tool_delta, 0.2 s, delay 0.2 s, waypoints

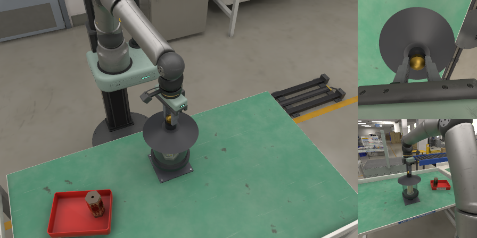R -9 811 700, 0 100 0, -62 0 78, 29. Camera 1087, 2 76 65, 100 -2 0

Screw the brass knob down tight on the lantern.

R499500500500500597471
